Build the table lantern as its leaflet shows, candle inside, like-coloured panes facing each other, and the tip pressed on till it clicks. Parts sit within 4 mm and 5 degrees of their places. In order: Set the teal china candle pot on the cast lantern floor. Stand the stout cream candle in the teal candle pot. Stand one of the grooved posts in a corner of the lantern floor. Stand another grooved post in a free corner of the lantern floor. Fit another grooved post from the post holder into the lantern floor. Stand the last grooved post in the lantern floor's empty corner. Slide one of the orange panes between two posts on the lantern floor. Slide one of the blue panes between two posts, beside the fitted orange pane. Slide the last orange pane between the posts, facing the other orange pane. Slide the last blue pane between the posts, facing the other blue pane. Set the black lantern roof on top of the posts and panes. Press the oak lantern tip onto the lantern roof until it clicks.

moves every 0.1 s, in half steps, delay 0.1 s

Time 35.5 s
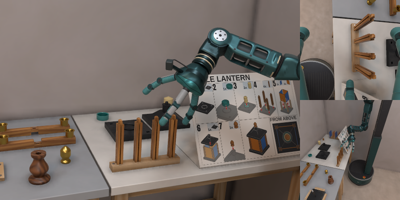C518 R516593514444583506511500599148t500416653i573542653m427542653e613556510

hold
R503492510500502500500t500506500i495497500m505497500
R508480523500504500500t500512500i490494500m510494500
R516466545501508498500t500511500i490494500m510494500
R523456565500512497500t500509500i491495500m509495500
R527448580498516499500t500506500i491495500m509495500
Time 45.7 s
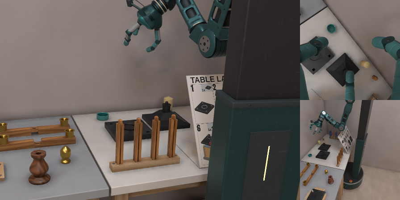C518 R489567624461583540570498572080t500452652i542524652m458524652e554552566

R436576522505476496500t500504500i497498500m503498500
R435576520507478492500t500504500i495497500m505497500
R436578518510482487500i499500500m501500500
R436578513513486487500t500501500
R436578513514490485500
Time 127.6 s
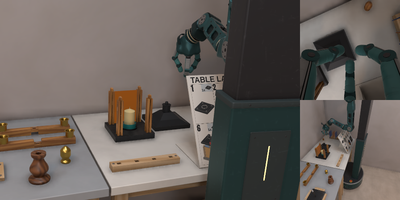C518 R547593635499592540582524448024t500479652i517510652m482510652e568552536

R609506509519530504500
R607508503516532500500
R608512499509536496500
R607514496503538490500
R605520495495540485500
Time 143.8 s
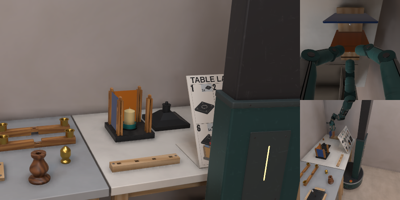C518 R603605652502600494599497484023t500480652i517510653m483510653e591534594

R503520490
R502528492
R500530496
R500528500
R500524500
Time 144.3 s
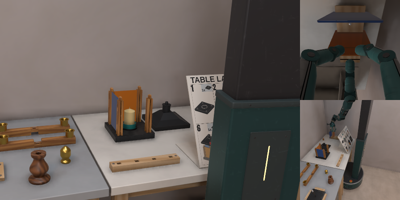C518 R604612650502600494599497484023t500480652i517510653m483510653e592533594

R500520500
R500516500
R500510500
hold
hold
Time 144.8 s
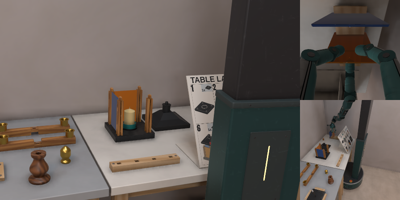C518 R604616650502600494599497484023t500480652i517510653m483510653e593532596

Rt500502500i497498500m503499500
Rt500504500i495497500m504497500
Rt500504500
Rt500504501i495497500m505497500
Rt500504501i495497500m505497500
Rt500505500i495497500m505497500
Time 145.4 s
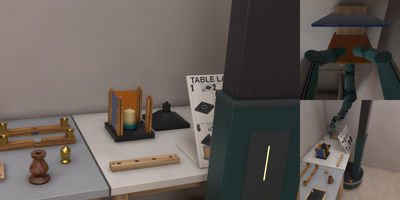C518 R604616650502600494599497484012t500485653i512507653m488507653e593532596

Rt500506499i494497499m505497499
Rt500506499i499499499m501500499
Rt500505500
Rt500505500
Rt500502499i496498498m504497498
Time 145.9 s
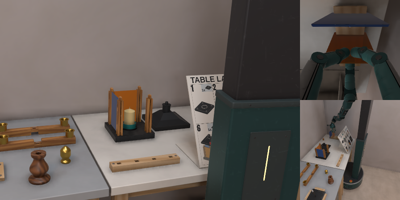C518 R604616650502600494599497484004t500492653i509505653m489507653e593532596

Rt500504497i492495496m509495496
Rt500507495i488493493m513493493
Rt500508495m513493493
Ri489494494
hold
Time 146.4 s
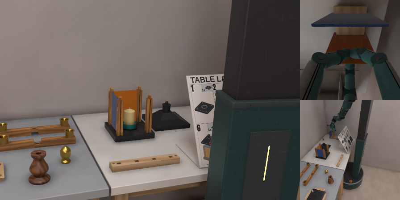C518 R604616650502600494599497484001t500493652i506504652m490506653e593532596

hold
R500482500
R498464499
R493458496
R481460493
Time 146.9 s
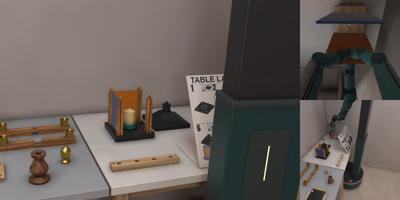C518 R603610650502600495599497484001t500492652i506504652m490506653e591535593

R455462482
R427462473
R409460465
R403458464
R400458462
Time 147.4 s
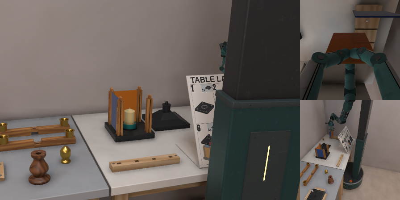C518 R585599643503600495599497484001t500492652i506504652m490506653e580544581

R401458463
R401458463
R400458464
R401458463
R402456461497500501500
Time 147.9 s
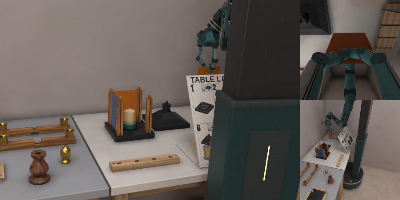C518 R559588633503600495599496484001t500492652i506504652m490506653e570549570

R404456457
R405456456
R407460452
R407462450
R407466445
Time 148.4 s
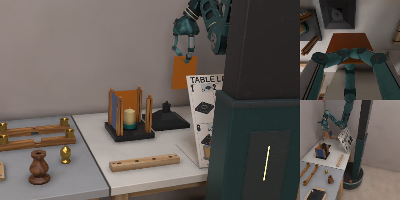C518 R534577620503600494599496484001t500492652i506504652m490506653e563550565

R408472439
R411478434
R413484430
R415490427
R418496423501500503500
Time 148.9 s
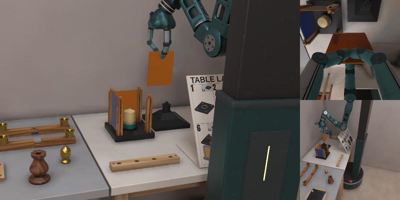C518 R510571602503600494599496484001t500492652i506504652m490506653e558551560

R422504424
R427510427
R441514442
R461516460
R483510481
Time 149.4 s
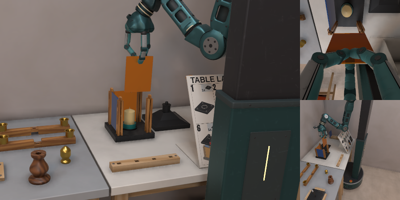C518 R493574585503600494599496484001t500492652i506504652m490506653e555551555

R496504495
hold
hold
R500500500
R497504501499500497500
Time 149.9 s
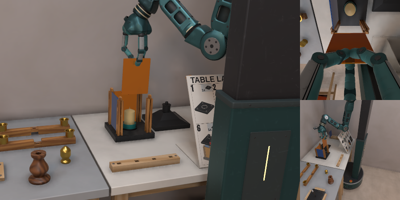C518 R493575585502600494599497484001t500492652i506504652m490506653e556551554

R497508501500498493500
R499510502499498495500
R499510502
R500510500
R500510500
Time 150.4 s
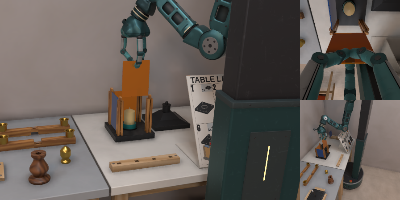C518 R492577585505600493599494485001t500492652i506504652m490506653e555551555

R500510500
R500510500
R500510500
R502512501
R502512501
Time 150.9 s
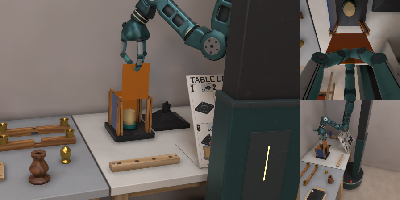C518 R492580585505600493599494485001t500492652i506504652m490506653e556551554

R500510500
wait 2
R500500500
hold
R500504500
R500520500
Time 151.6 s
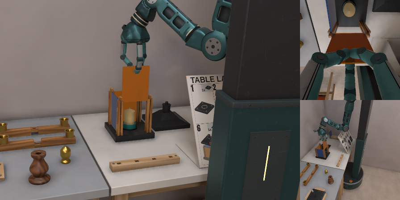C518 R492582585505600493599494485001t500492652i506504652m490506653e557552553

R501538498
R501550498
R500556500
R502560501
R502560501
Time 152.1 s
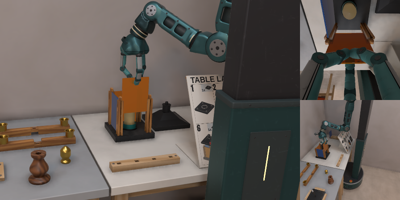C518 R492595585506600493599494485001t500492652i506504652m490506653e560552551

R500560500
R500558500
R500552500
R500542500
R500532500
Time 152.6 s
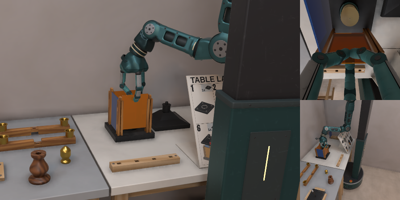C518 R492609585506600493599494485001t500492652i506504652m490506653e562552550

R500520500
R500510500
hold
hold
Rt500506497i491495495m511494494
Rt500500499i497498498m505497497
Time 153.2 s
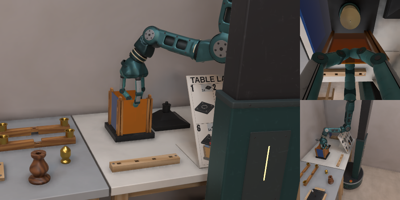C518 R492612585505600493599494485001t500492652i506504652m490506653e562552550

Rt500494500i505503500m499501499
Rt500492501i507504501m496502500
Rt500493501i508504501
hold
Rt500499500i502501500
hold
